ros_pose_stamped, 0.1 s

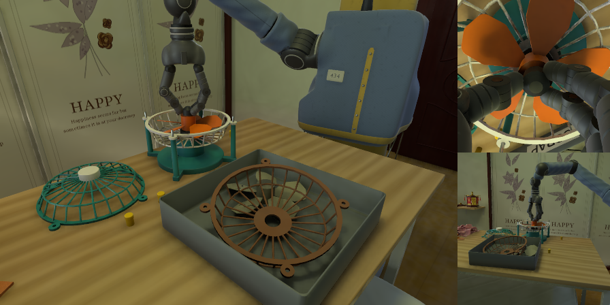R 721 -299 160, 0 0 -100, -69 72 0, 17, tips 0 -21 176, 15 19 177, -15 18 177. Base. Camera 1295 236 384, -75 -51 -43, -56 83 -1
pose: {position: {x: 0.7211, y: -0.2990, z: 0.1601}, orientation: {x: 0.373, y: -0.928, z: 0.002, w: 0.000}}
gripper: {position: 0.0171}
thumb: {thumb_x: 0.0000, thumb_y: -0.0210, thumb_z: 0.1755}
index: {index_x: 0.0152, index_y: 0.0189, index_z: 0.1775}
middle: {middle_x: -0.0152, middle_y: 0.0183, middle_z: 0.1770}
base: {forward: 0.0000, left: 0.0000, turn_left: 0.000}

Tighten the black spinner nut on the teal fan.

pose: {position: {x: 0.7201, y: -0.3000, z: 0.1575}, orientation: {x: 0.295, y: -0.956, z: 0.002, w: 0.001}}
gripper: {position: 0.0026}
thumb: {thumb_x: 0.0000, thumb_y: 0.0083, thumb_z: 0.1601}
index: {index_x: 0.0152, index_y: -0.0045, index_z: 0.1671}
middle: {middle_x: -0.0152, middle_y: -0.0038, middle_z: 0.1674}
